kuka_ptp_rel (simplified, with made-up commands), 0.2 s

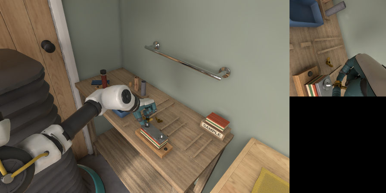R joints -24 27 116 0 -48 -4, 352 -380 92, 15 -41 -90, 96 28 3, 3, tips 17 33 107, 18 59 108, 6 44 66, -10 42 59, -21 40 53. Torso joints 429. Base. Camera -67 -632 572, 68 44 -59, 57 -82 4

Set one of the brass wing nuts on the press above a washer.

PTP_REL {A1 0.29, A2 -0.32, A3 -0.36, A4 0.00, A5 0.09, A6 -0.35}
GRIP(1.0)
